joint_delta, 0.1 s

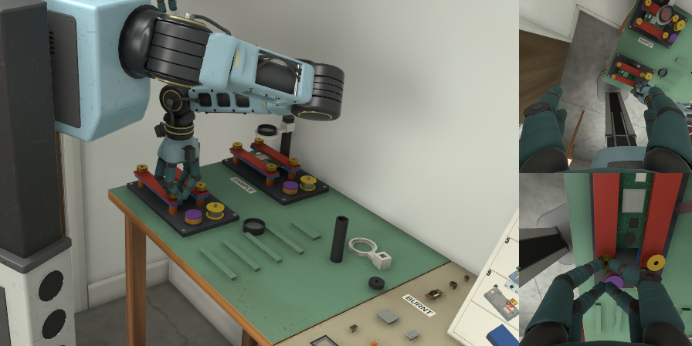R joints 70 39 -108 130 -122 78 -62, 274 -89 77, 0 1 -100, 93 -36 0, 6, tips 19 -11 132, 19 12 132, -19 5 131, -19 -5 131. L joints 128 36 -97 104 -57 97 -22, 397 108 438, 0 0 -100, 0 -100 0, 112, tips 19 66 131, 19 -66 131, -19 -66 131, -19 66 131. Torso joints 755. Base. Camera -737 -825 759, 79 42 -45, 50 -86 8

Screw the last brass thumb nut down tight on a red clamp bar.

R428490550495467548885494t500533477i500456464m500459463r500542462 L499499499499499500499500 B500500500
